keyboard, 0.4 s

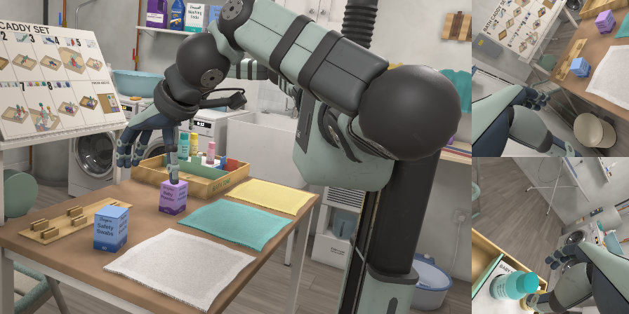R -160 302 1547, 6 100 7, -77 0 64, 51, tips 13 7 104, 20 71 105, 5 71 105, -8 34 55. L -106 195 613, 0 100 0, 77 0 -63, 81, tips 13 10 103, 18 -89 104, 3 -89 105, -11 -90 102. Base. Camera 480, 3 25 97, 99 -12 0

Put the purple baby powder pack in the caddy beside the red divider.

R> d2 r17 s53 k1 q2 j1 z6 thumb 0 -2 0 index 0 3 0 middle 0 3 0
